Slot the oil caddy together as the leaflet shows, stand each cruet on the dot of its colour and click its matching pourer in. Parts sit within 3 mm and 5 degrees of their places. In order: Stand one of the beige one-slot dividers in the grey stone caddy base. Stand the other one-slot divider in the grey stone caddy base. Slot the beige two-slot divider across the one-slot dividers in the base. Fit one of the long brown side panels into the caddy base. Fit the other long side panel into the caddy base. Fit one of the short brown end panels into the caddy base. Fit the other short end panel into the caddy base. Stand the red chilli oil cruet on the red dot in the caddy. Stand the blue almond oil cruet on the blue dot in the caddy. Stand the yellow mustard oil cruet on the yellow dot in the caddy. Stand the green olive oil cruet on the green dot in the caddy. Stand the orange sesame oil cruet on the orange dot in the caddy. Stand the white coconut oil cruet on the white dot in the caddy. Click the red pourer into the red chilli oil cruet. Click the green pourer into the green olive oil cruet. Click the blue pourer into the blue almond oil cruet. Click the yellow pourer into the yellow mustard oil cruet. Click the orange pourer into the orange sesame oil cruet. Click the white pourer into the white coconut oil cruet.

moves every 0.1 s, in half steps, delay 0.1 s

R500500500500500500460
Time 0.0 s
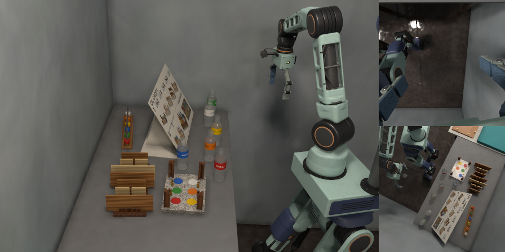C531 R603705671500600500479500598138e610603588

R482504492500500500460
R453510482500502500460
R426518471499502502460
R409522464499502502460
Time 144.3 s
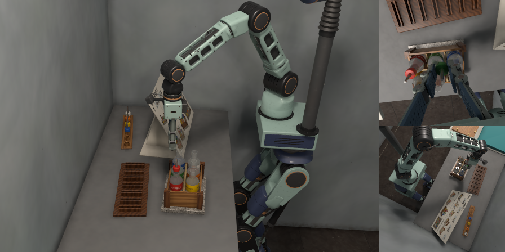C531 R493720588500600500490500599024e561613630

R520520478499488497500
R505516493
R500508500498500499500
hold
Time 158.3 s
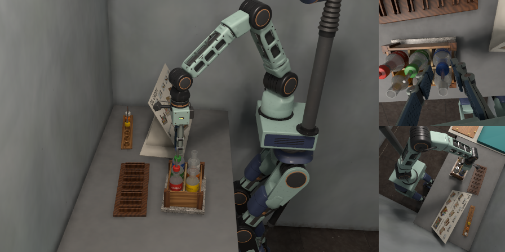C531 R498731599500600501485499599047e562612633

hold
R500496500
R500482500
R500466500
R500452500
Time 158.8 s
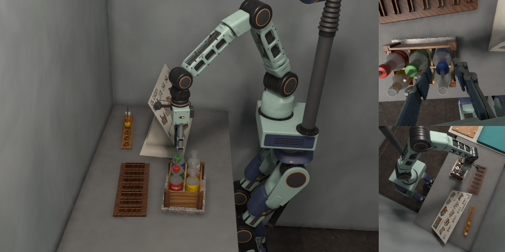C531 R498729599500600501485499599046e563611633

R497442503500502500500
R481434520500510500500
R464432539500518500500
R452442558501522498500
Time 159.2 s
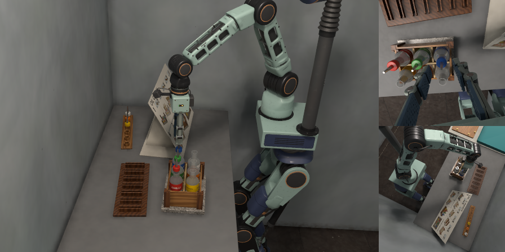C531 R496717601499600500488499599046e567608637

R442450569501524498500
R440456575500522500500
R440460575500520500500
R439464576500520500500
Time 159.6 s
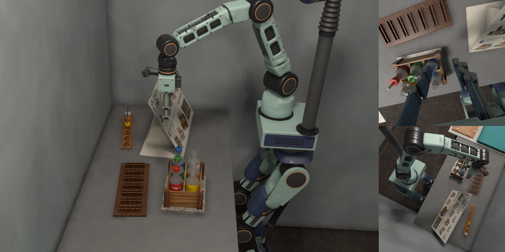C531 R484705615500600500505500600046e564608641

R436468579500522500500
R439472578500522500500
R438480580502522501500
R437492582502522501500
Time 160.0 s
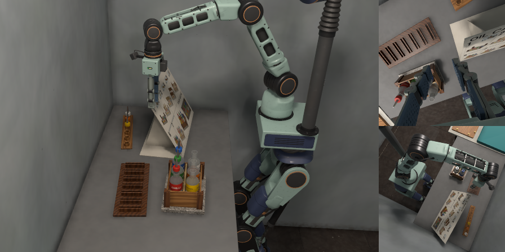C531 R471697632500600500522500598046e556611644

R439508583500522500500e450532511
R445526583500522500500
R450540581501520503500
R457552580501520503500
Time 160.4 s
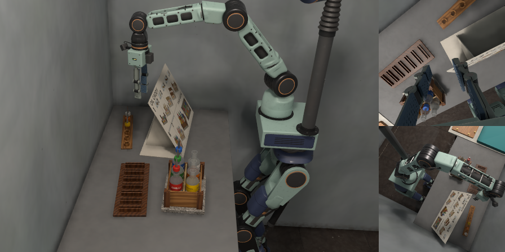C531 R458699651501600500538499593046e545619648

R465558578501522503500
R468564575502522501500
R471566574500520500500
R472568575499520502500
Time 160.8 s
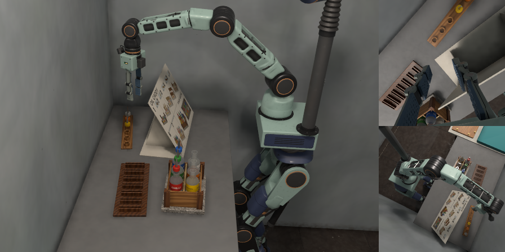C531 R450711668501600501552499585046e535627654

R472568575501522503500
R472568575501522503500
R474572572500520500500
R474572572500520500500
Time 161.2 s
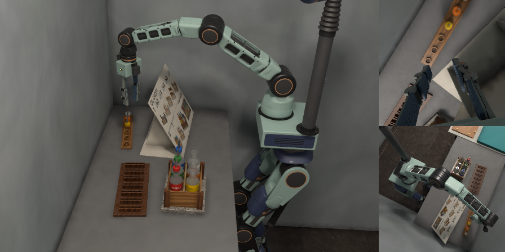C531 R444726685501600500566499576046e526638661

R476574568501522503500
R479574559501520503500
R482570547501518503500
R488554528501512503500
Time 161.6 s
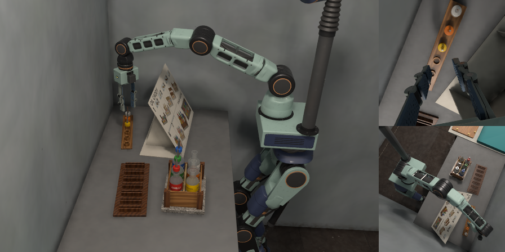C531 R439743700501600500577499564046e519653670

R495538513502506501500
R498518504
hold
R500498500499500502500
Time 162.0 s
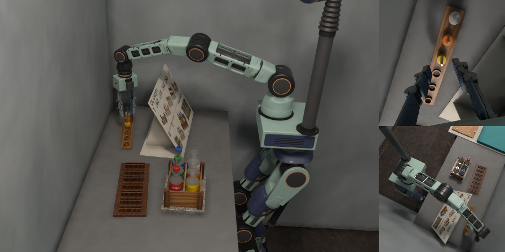C531 R437752704501600501580499560046e516660673

hold
R500502500
R498522499
R499542497
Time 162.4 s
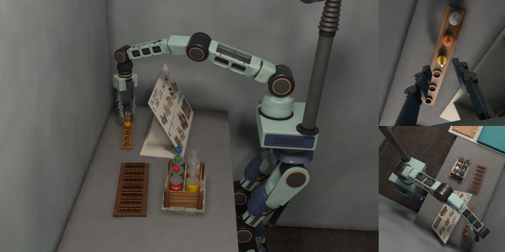C531 R437752704500600501580500560046e517659673

R500552500
R500552500
R500542500
R500530500
